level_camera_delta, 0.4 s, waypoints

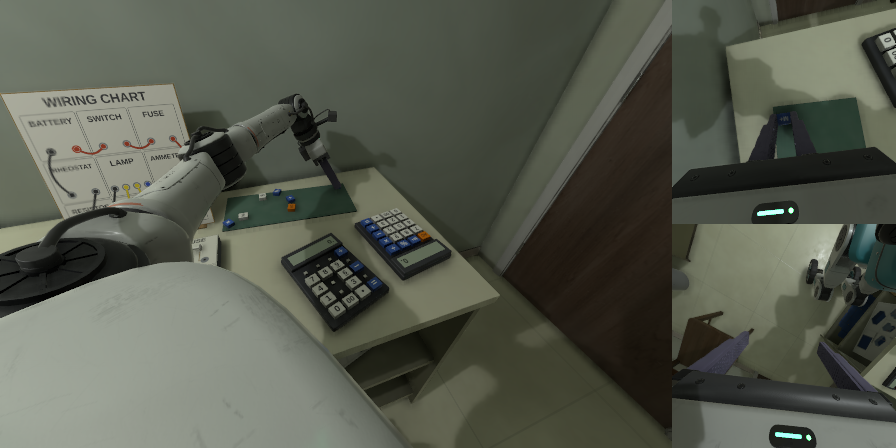R 444 111 -241, 0 100 0, -66 0 75, 128. L -2 411 703, 42 90 11, 27 0 -96, 25. Base. Head 49 40. Camera 435, 0 64 77, 100 0 0

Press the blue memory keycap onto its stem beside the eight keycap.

L499483494500499500476 B500500500
